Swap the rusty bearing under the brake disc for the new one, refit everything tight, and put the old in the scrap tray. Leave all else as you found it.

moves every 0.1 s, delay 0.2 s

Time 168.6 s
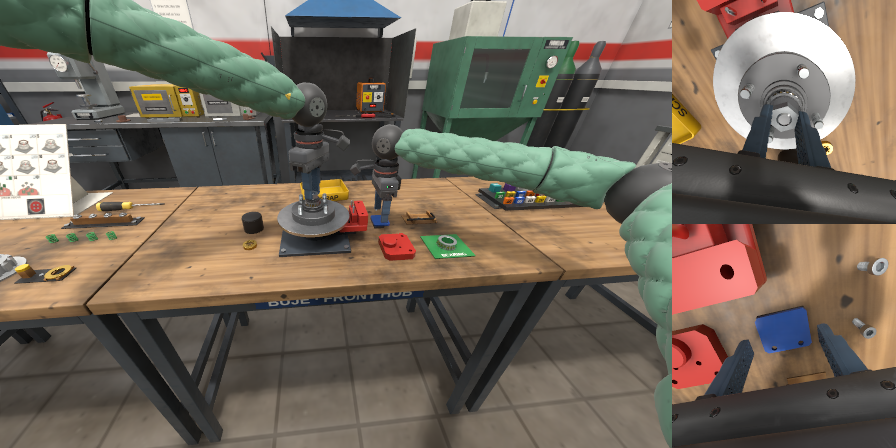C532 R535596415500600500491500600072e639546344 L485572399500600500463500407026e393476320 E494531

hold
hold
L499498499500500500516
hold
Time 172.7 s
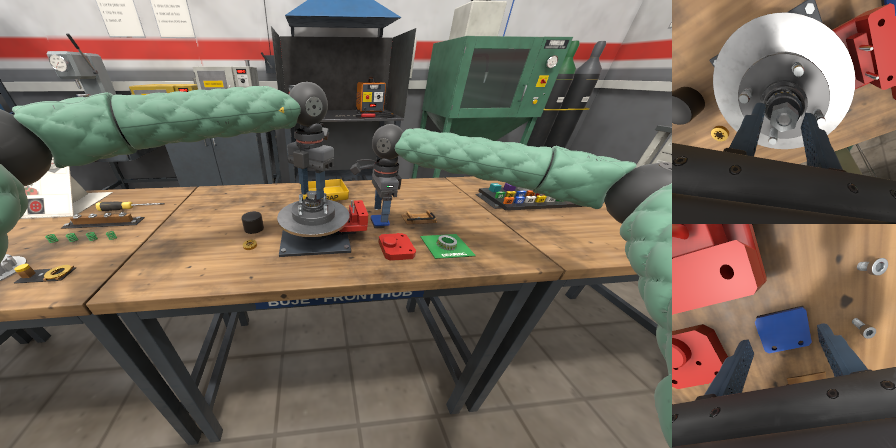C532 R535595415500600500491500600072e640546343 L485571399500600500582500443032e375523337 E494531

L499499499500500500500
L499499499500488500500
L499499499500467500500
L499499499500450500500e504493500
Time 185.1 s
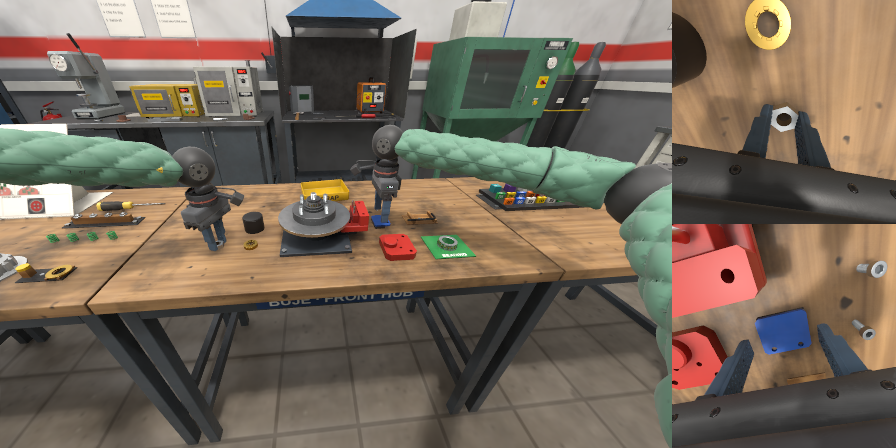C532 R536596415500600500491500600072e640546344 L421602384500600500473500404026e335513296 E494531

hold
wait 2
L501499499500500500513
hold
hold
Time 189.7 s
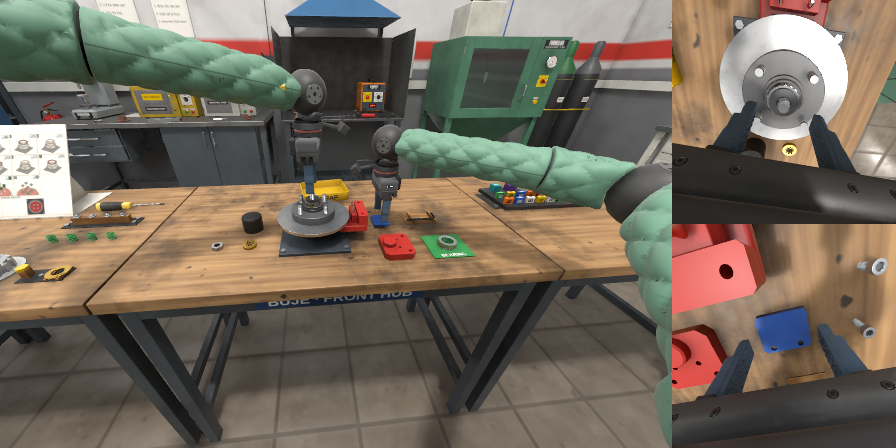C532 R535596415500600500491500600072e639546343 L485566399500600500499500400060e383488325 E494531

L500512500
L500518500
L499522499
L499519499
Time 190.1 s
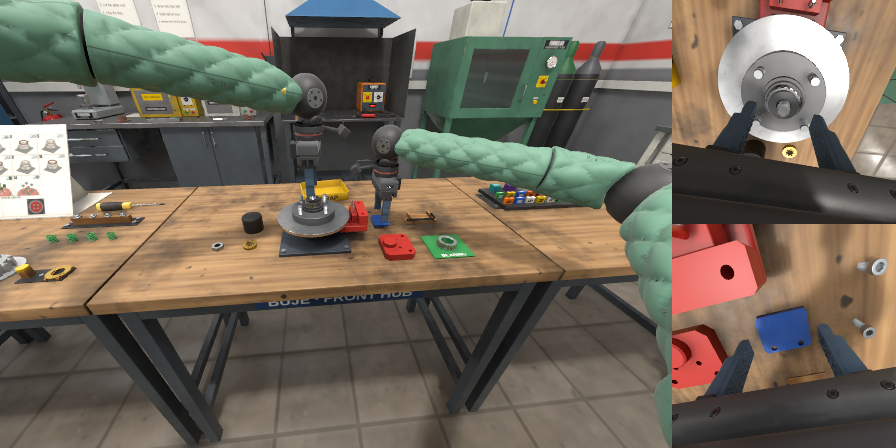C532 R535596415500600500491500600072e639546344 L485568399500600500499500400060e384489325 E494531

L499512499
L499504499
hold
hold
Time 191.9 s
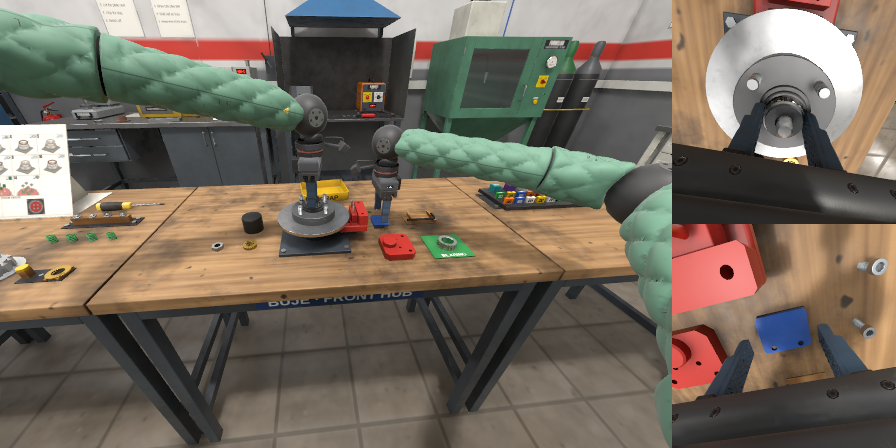C532 R535596415500600500491500600072e639546343 L485577399500600500499500400043e384492327 E494531

L499469499
L498470498
L495478495500501500500
L488488490500504500500
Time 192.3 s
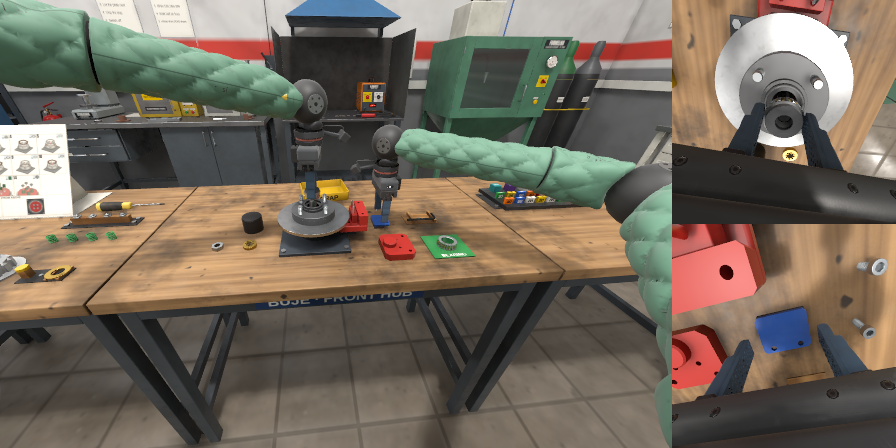C532 R535596415500600500491500600072e640546343 L485568399500600500499500400043e384489325 E494531

L479497484500506500500
L471508477500507499500
L465515472500508499500e467512486
L462521470500509500500
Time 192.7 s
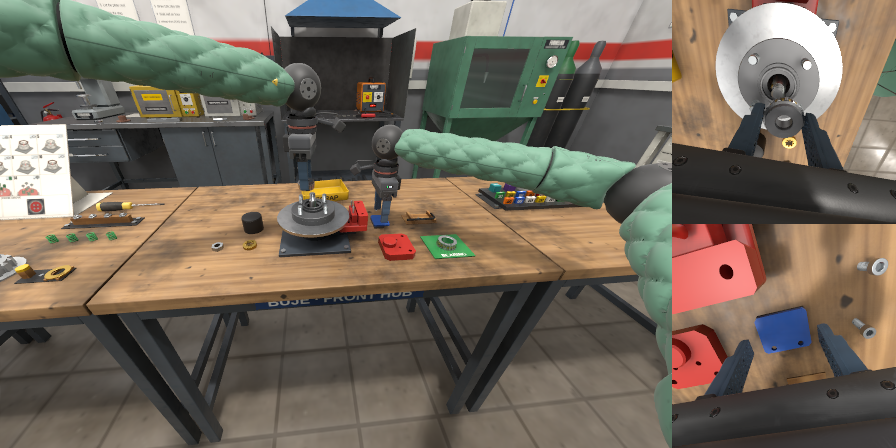C532 R535596415500600500491500600072e639546343 L480563396500600500494500400043e379488321 E494531

L463524471500509500500
L463528471500509500500
L464529472500508500500
L465531473500508500500
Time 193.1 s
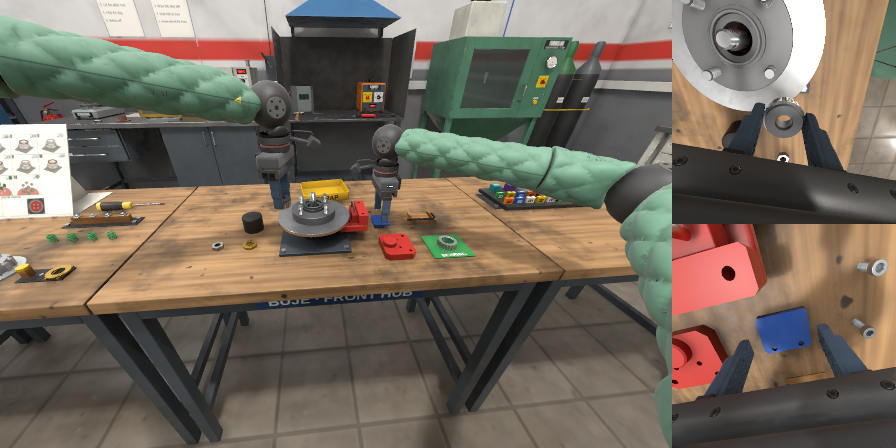C532 R536595415500600500491500600072e640546344 L466572385500600500481500402043e363492313 E494531

L467532474500508501500e472521486
L471532476500508501500e477520489
L476531480500507500500e481520492
L484527487499505500500
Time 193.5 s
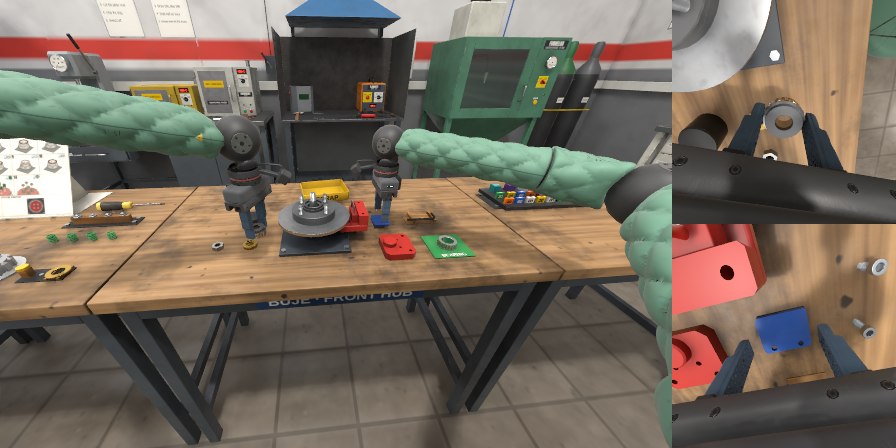C532 R536596415500600500491500600072e640546344 L451586373500600501470501405043e348500305 E494531

L491522492
L497516497500501500500
L500510499
L500504499
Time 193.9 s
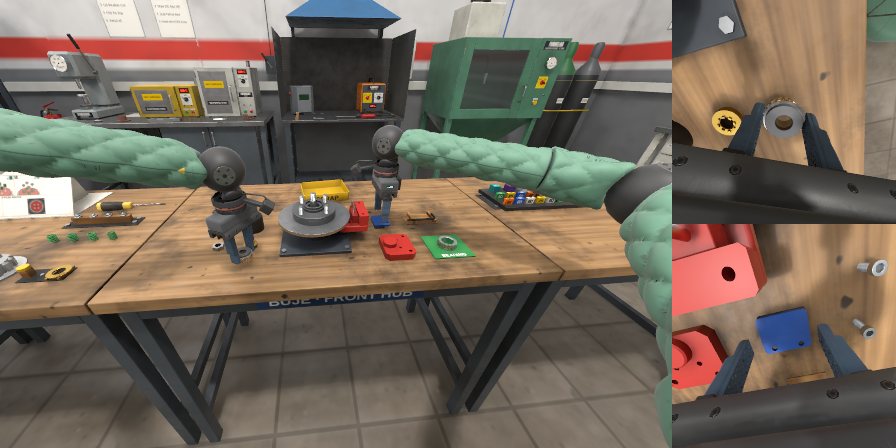C532 R536596416500600500491500600072e640546344 L444598368500600500463500407043e342507302 E494531

hold
hold
hold
hold
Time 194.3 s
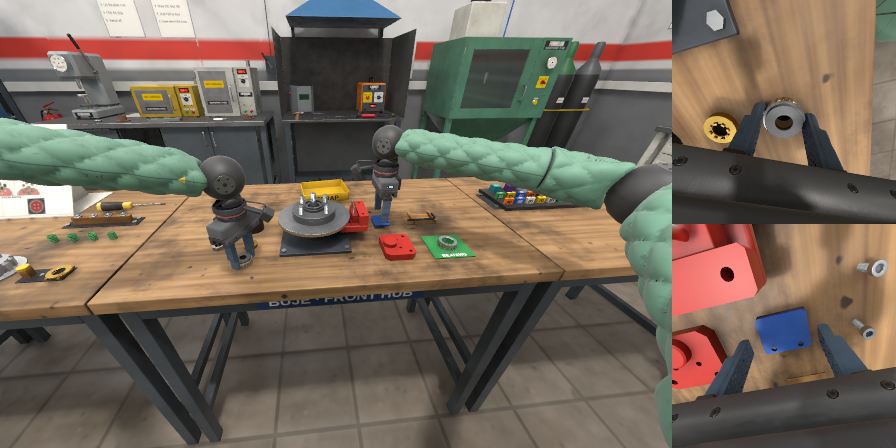C532 R536596415500600500491500600072e640546344 L443602368500600500462500407043e341509302 E494531

hold
L501498500
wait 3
L500499499500500500513
hold
hold
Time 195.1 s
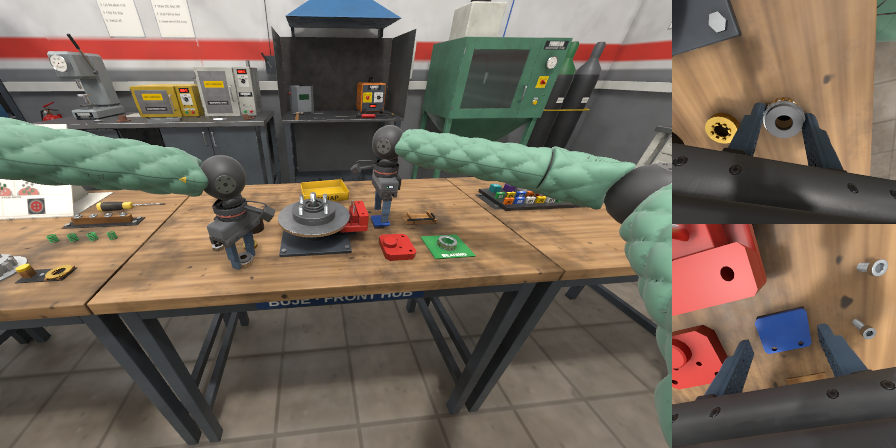C532 R536596415500600500491500600072e640546344 L444601368500600500462500407043e342508303 E494531

hold
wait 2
R499493499 L500493499
R499485498501500500460 L500485499
R496475496501503501460 L501474500
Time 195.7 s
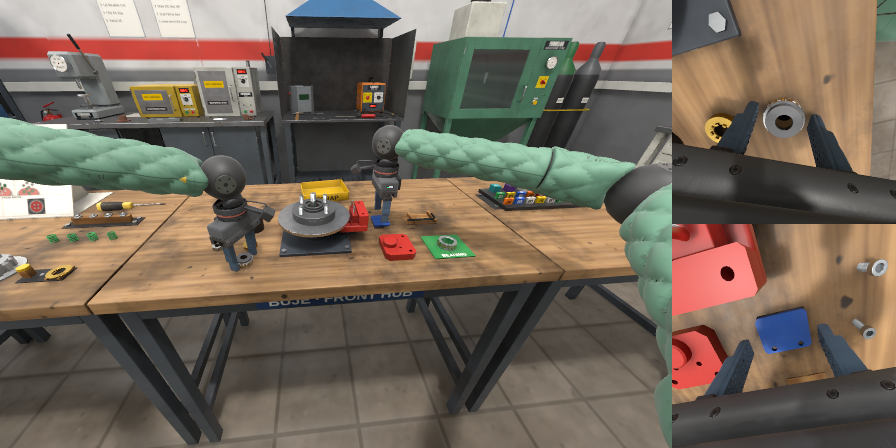C532 R536596415500600500491500600072e640546344 L444602368500600500462500407056e342509303 E494531

R492469493502507502460 L503466503500501499475e505490499
R483465488503511504500e493487503 L510462512498504497500e510490506
R476464483503514505479 L517461522496506496500e517493516
R471468480503516506500 L523464532495507494500e524497526
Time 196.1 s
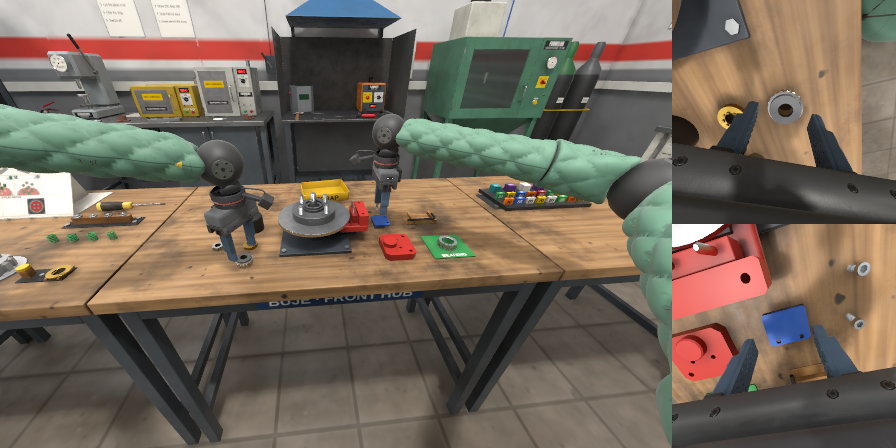C532 R534587414499600501496499600051e640543343 L444592369501600500462500408052e342505300 E494531

R470475479503517506500 L527470537495507493500
R469480478503517507500 L529475540496508493500
R467483477502517507500 L530477541496508493500
R468487477502517507500e488495507 L531481541496508492500
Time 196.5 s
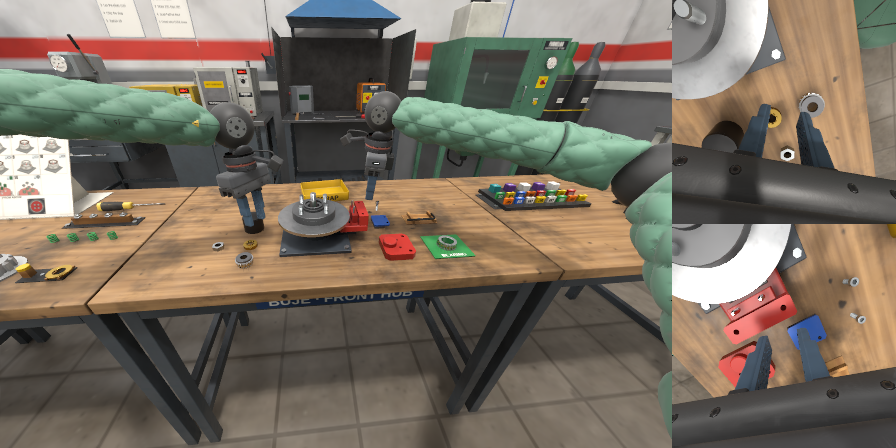C532 R523575407492599507519495598030e638537344 L453578381508599493453497412031e350502308 E494531

R468490478502517508500e488496507 L531485540497508492500
R467492478502517508500e487498508 L529491536497508493500
R471496481501515508500e488501508 L524496528498506494500
R475499484500513507500 L517501518499504495500
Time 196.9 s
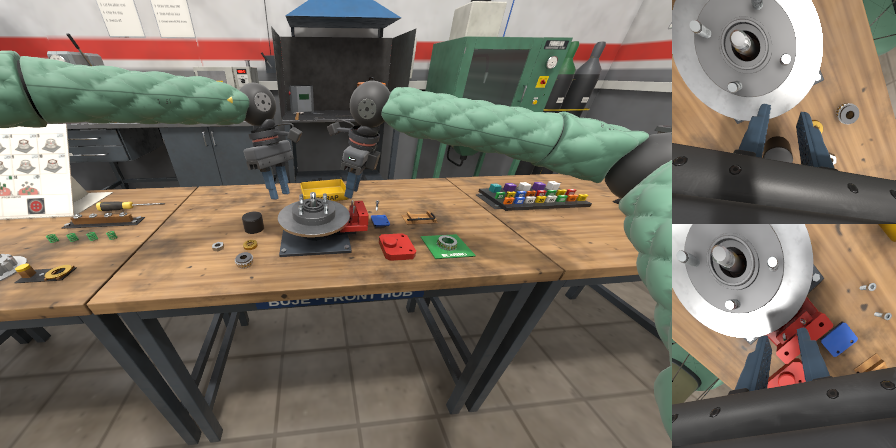C532 R509569398484598514543494590030e634534345 L466570399518597485442498418031e363505322 E494531

R479501487500511506500 L511502510499503496500
R486503492500508504500 L504502503
R491504496500505503500 L501500500
hold
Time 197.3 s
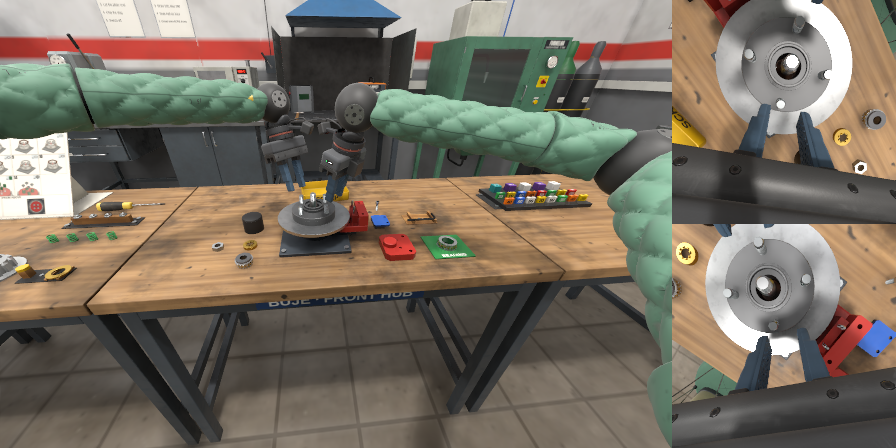C532 R498569391478596519561499579030e630533348 L474570408523595480436500423031e371510329 E494531

R499500499
hold
hold
hold
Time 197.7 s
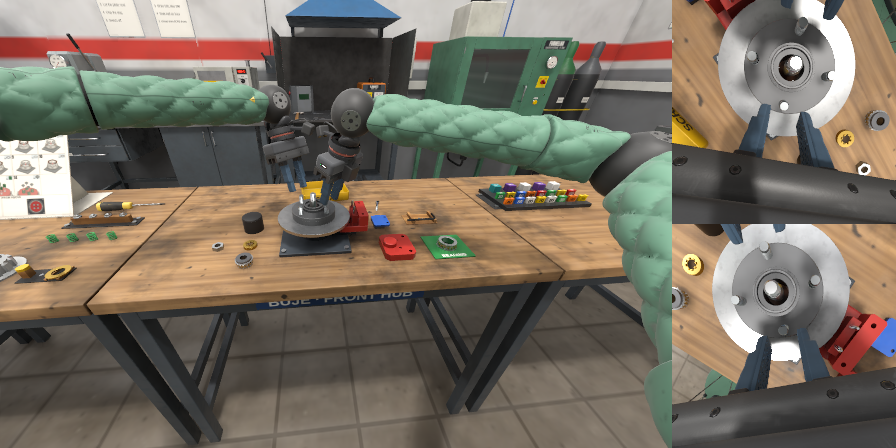C532 R496571390476595519564501577030e630534348 L475571408524595480436500423031e371510330 E494531

hold
hold
L499498498
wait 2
L499499499
hold
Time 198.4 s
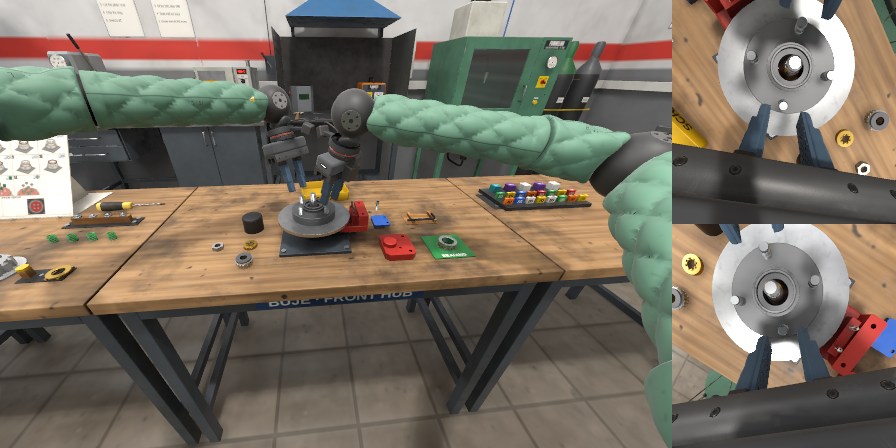C532 R496571390476595519564501577030e630535348 L474571408524595480436500423031e371510329 E494531

R499501499 L500501499
R497506499501500499500 L502506498
R496511500 L504512497
R495515502 L505516496
R496515503 L504516496
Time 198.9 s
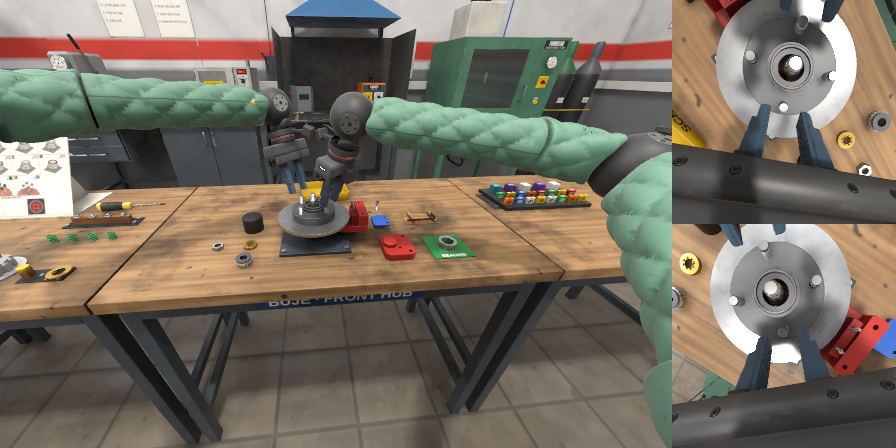C532 R495573391477595520564499577030e630535349 L475573408524595480436500423031e371511330 E494531

R496512502 L503513496
R497507500 L502507496
hold
hold
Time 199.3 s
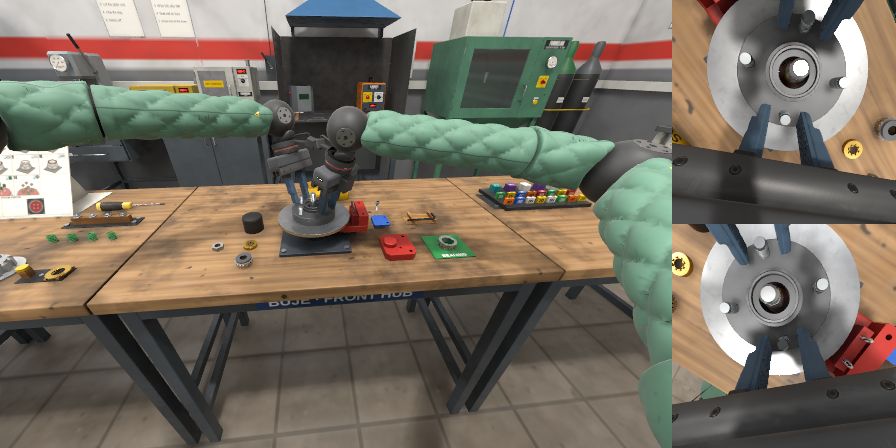C532 R494579392477595520564499577030e628538350 L477579406524595480436500423031e371513331 E494531

R500498499500500500470 L499498499500501500469
R500499499
hold
L500499499
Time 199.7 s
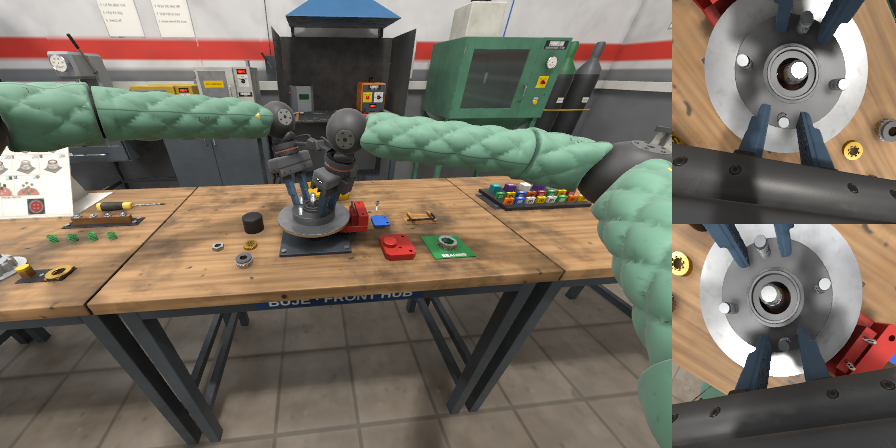C532 R494579392477595520564500577026e628539350 L477579406524595480436500424020e371514331 E494531

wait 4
R499495499e496499502 L500495499
R499491499e498497501 L500491499
R499485499 L500486499
R499479498 L500480498
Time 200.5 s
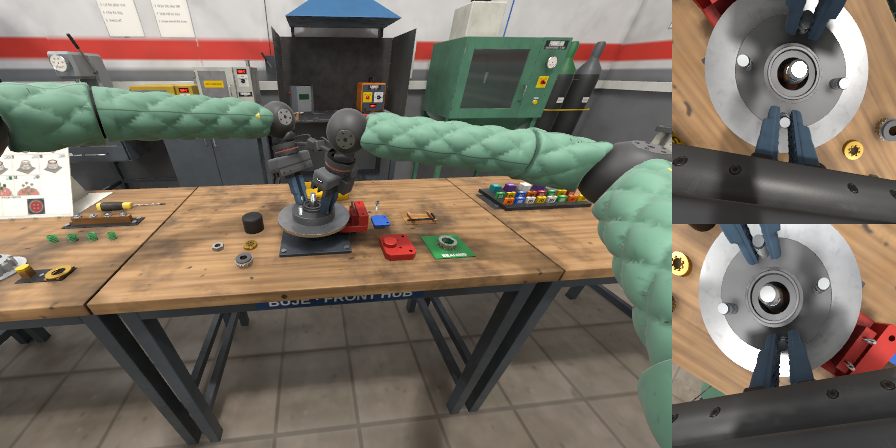C532 R494579392477595520564500577011e628538350 L477579406524595480435500424011e371514331 E494531

R500472497 L500472497
R500467497 L500468497501499500500
R500457497 L500458499e510488501
R500455498 L499456500e511487501
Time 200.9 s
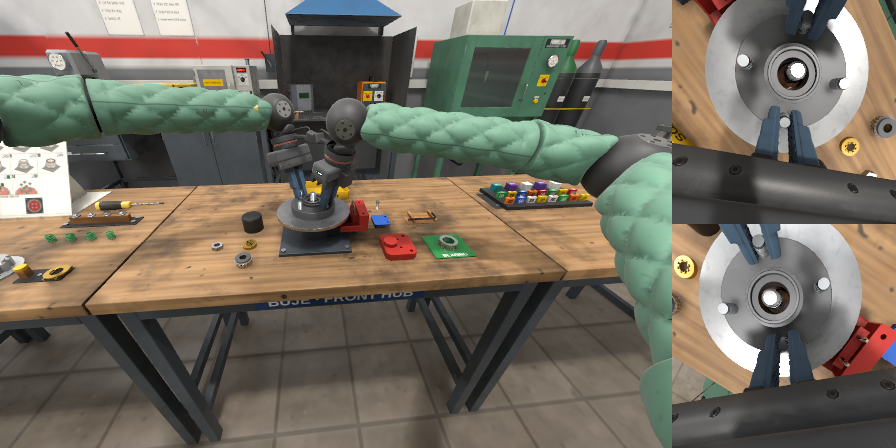C532 R494574391477595519564500577011e628535349 L477574406524595480435500424011e371511329 E494531

R499456499 L499457500e510489501
R499463500 L498464501e509493502
R495471503 L494472504e509497504
R491477508 L490478509e507501505
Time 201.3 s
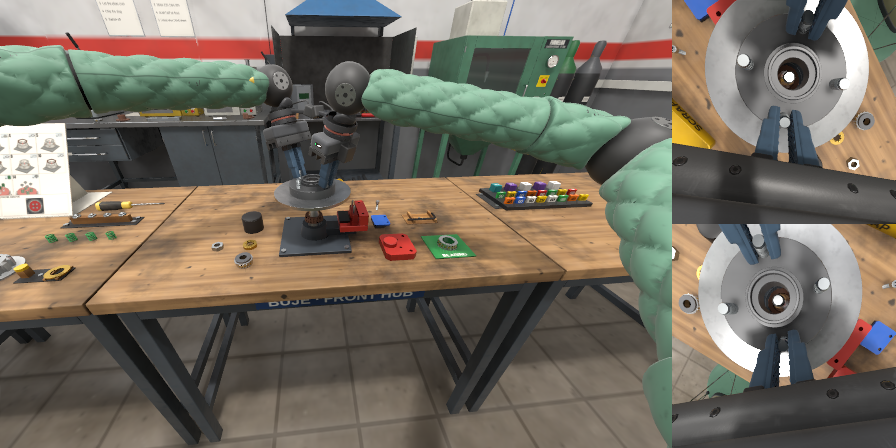C532 R494559391477595519564500577011e626528348 L477559406524595480436500423011e373505327 E494531

R484485514 L484486515e507505507
R479491520 L479492521e507509509
R474499525 L474500526e507513511
R472504528 L471505529e507516513
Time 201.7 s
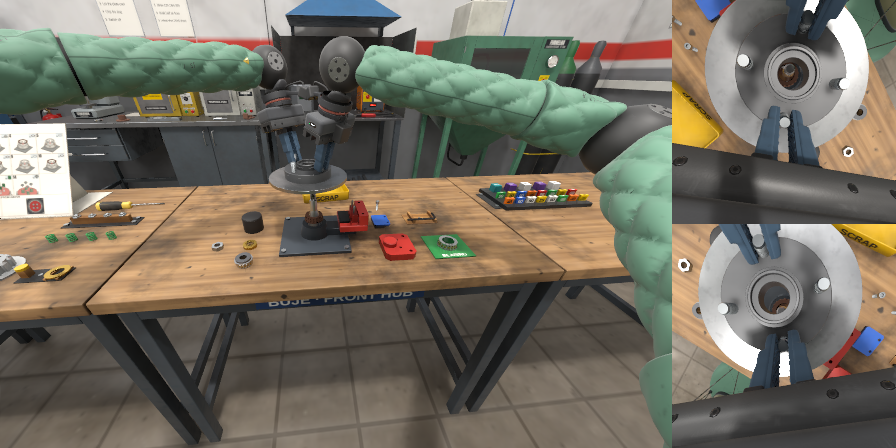C532 R490551395477595519564500577011e621524350 L473551410524595480436500423011e373503327 E494531

R471508528 L471509529e508519514
R472510528 L471511529e509520515
R473512527 L472513528e511521516
R473514527 L472515528e512522517
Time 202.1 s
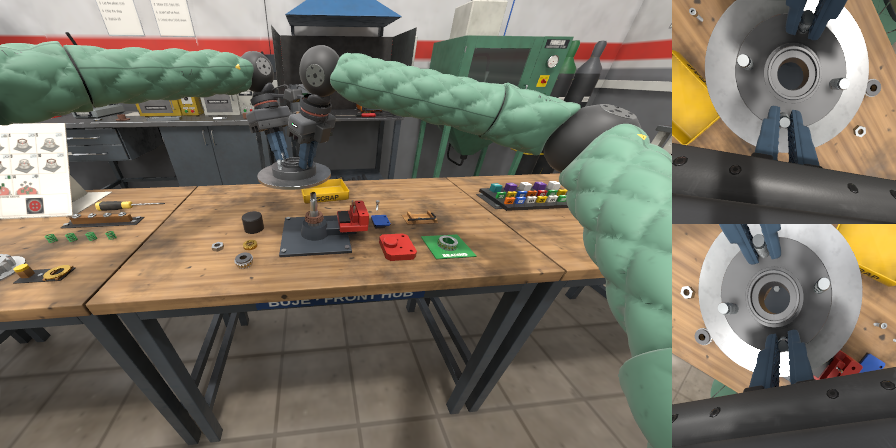C532 R479555407477595519564500577011e609525356 L462555422524595480436500423011e374507329 E494531

R474516526 L473517527e514523518
R475516526 L474517527e517523519
R475517526 L475518527e519525520
R476519525 L475520526e520526520
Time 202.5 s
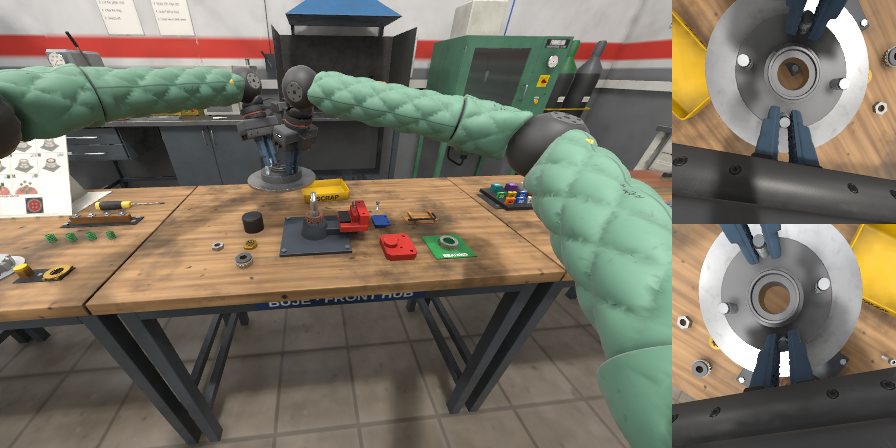C532 R468563420477595519564500577011e596529361 L450563434524595480436500423011e375513332 E494531

R477520524 L476521525e522527521
R477522523 L477523524e524528521
R480523521 L479524522e525529521
R483523518 L482524519e526529521
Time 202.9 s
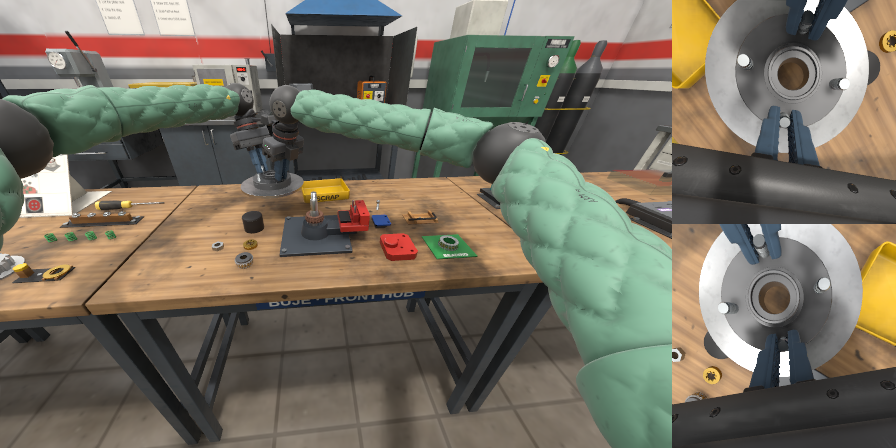C532 R457573431477595519564500577011e583534365 L440573445524595480436500423011e379521337 E494531

R488521513 L487522514e524528518
R492518508 L492519508e521525516
R497513502 L497514503e519522514
R500509499 L499510500e517519512
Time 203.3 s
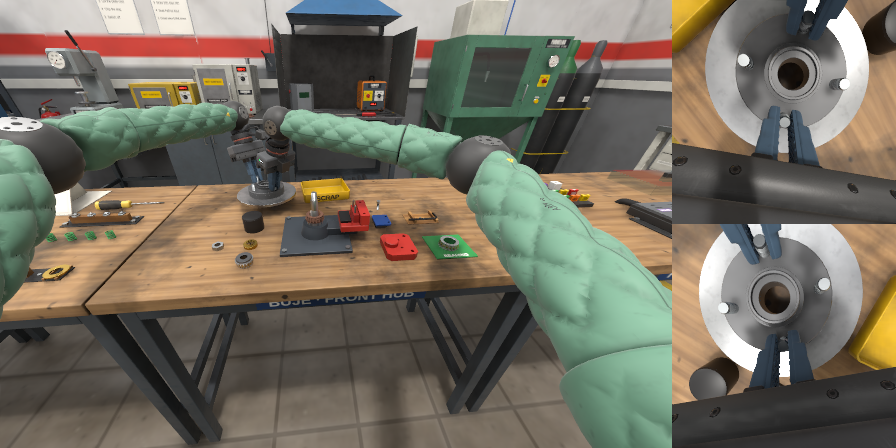C533 R449586440477595520564500577011e573541367 L432586454524595480436500423011e383529341 E494531

R502505498 L501506499e517516511
R502501498 L501502499e517515511
R501498498 L501499499e517514510
Le517513510
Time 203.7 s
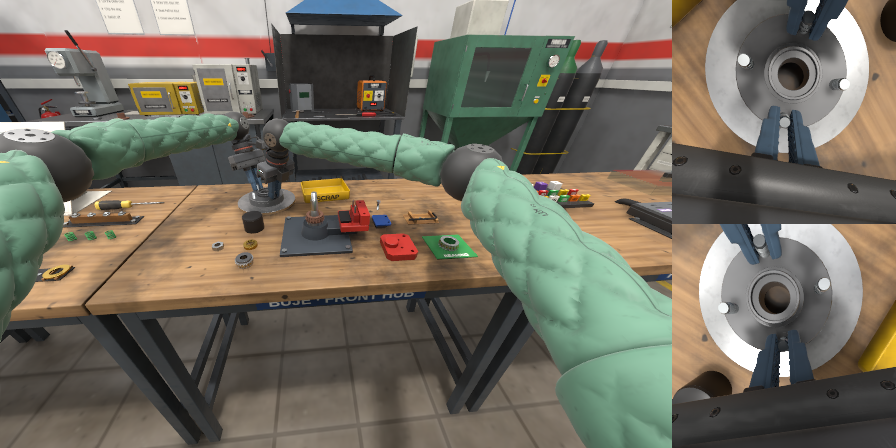C533 R448593441477595520564500577011e572544367 L431593455524595480436500423011e383532342 E494531

L500498499
hold
R501500499501500500519 L501501498500500500519
hold
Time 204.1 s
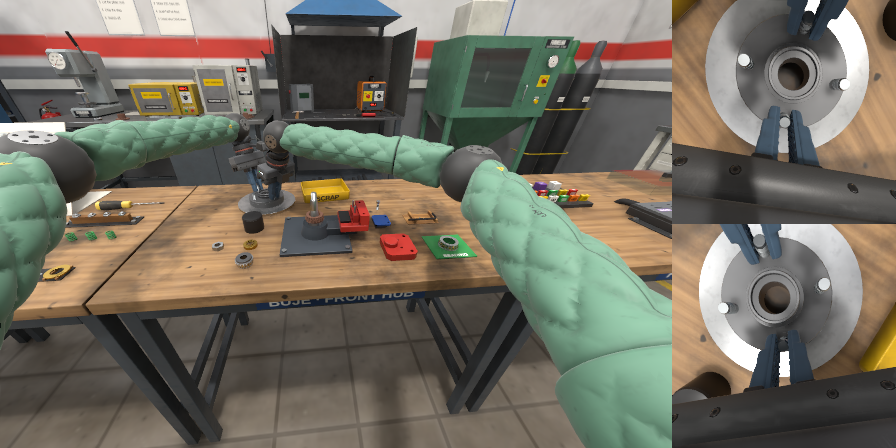C532 R448594441477595520564500577011e572545368 L431594456524595480436500423011e383533342 E494531

hold
R501501499500500500500
hold
hold
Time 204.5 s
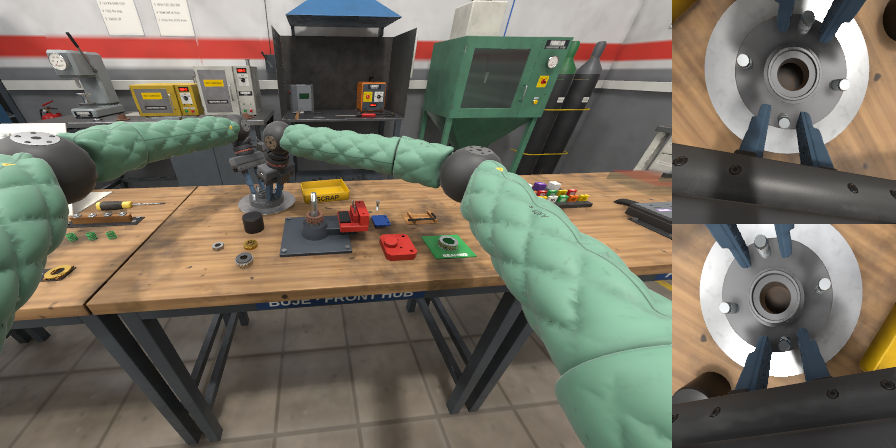C532 R447594442477595520564499577030e571545369 L431594456524595480436500423030e384534343 E494531

hold
hold
R503493498 L500495500
R504486496 L498490501
R507475494e500492499 L497483502
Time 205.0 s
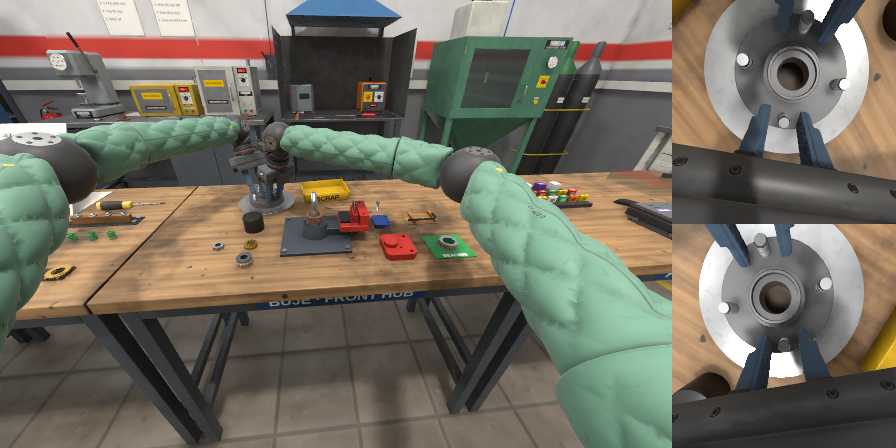C532 R448594442477595520564500577030e571546369 L431594456524595480436500423030e384534344 E494531

R510468490500500500540e502489499 L496478502
R517465482498500498540e509487497 L497480501
R524469474496500496540e514487496 L499485500
R530471468495500495540 L500492500
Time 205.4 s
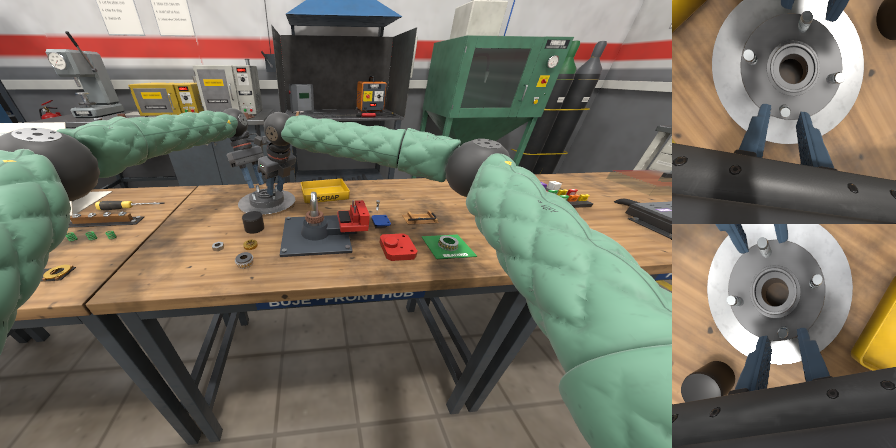C532 R450586439477595520564499577030e575541368 L429589457524595480436500423030e385532343 E494531

R534472462495500494521
R536475459494499493500
R537478458494499493500e523488493
R538480457494500493500e526487491
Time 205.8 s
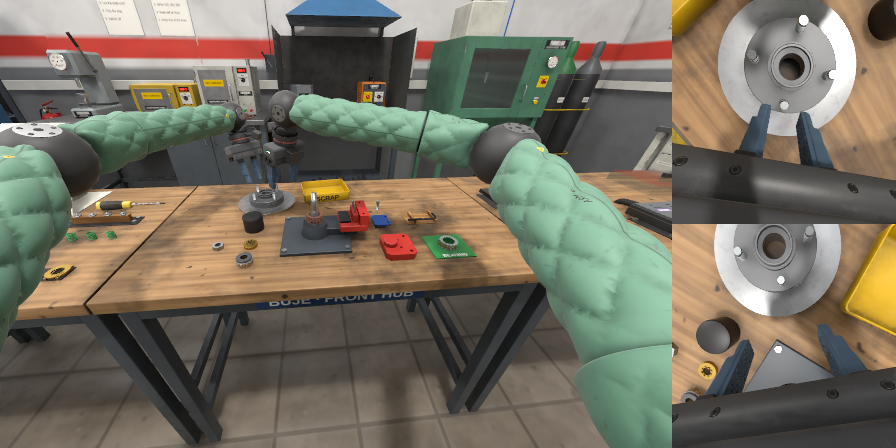C532 R461574427483597515565500576072e585533365 L428585458524595480436500423030e386531344 E494531

R537483457494500493500
R534488461494500493500
R529493467494500494500
R520499477495500496500
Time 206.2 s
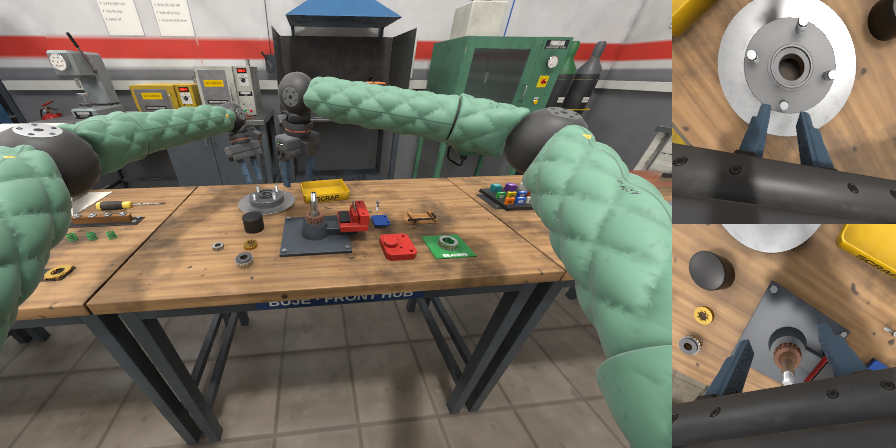C532 R476566409493599507564499577072e598526361 L428585458524595480436500423030e386531344 E494531

R512502486497500497500
R506502493498500498500
hold
hold
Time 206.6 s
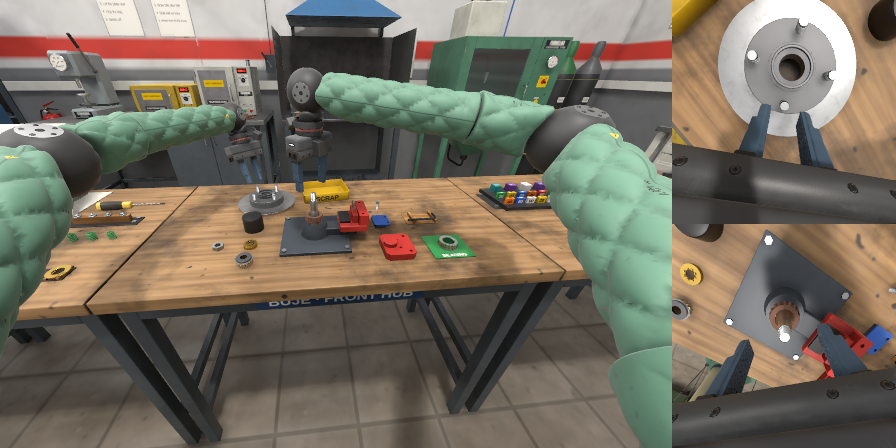C532 R485565399499600501564500577072e604526358 L428585458524595480436500423030e386531344 E494531

hold
L501498498
hold
R501499499
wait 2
R501498499
hold
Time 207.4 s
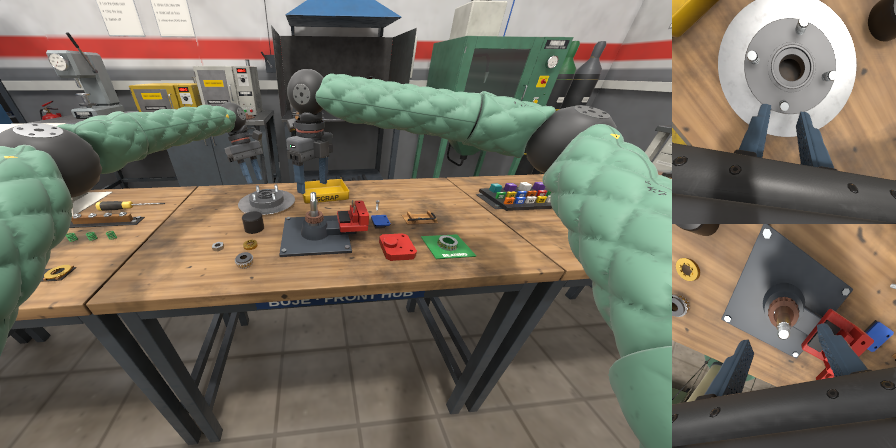C532 R486566399500600500564500577072e604526358 L428585458524595480436500423030e386531344 E494531

R501499499
R500503498
R500509498e496506503
R500518499
R501525499
R501530499
